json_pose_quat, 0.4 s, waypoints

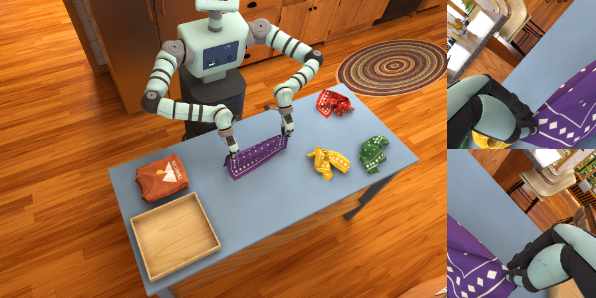R 554 -146 987, 0 0 -100, 100 1 0, 0, tips 13 30 105, 18 40 105, 3 37 105. L 549 128 987, 0 1 -100, -100 -1 0, 0, tips 13 -28 105, 18 -40 105, 7 -41 106. Base. Camera 1184 -519 2098, -50 26 -82, 42 91 3
{"right": {"position": [0.554, -0.146, 0.987], "rotation": [0.000, 0.702, 0.712, 0.003], "gripper": 0.000, "thumb": [0.013, 0.030, 0.105], "index": [0.018, 0.040, 0.105], "middle": [0.003, 0.037, 0.105]}, "left": {"position": [0.549, 0.128, 0.987], "rotation": [0.003, -0.710, 0.704, 0.001], "gripper": 0.000, "thumb": [0.013, -0.028, 0.105], "index": [0.018, -0.040, 0.105], "middle": [0.007, -0.041, 0.106]}, "base": [0.000, 0.000, 0.000]}

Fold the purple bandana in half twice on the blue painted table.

{"right": {"position": [0.540, -0.147, 0.975], "rotation": [0.017, 0.702, 0.712, 0.018], "thumb": [0.015, 0.052, 0.096], "index": [0.015, 0.026, 0.098], "middle": [0.004, 0.032, 0.101]}, "left": {"position": [0.536, 0.128, 0.975], "rotation": [0.018, -0.710, 0.704, -0.016], "thumb": [0.015, -0.054, 0.094], "index": [0.016, -0.027, 0.098], "middle": [0.004, -0.032, 0.101]}, "base": [0.000, -0.001, 0.000]}
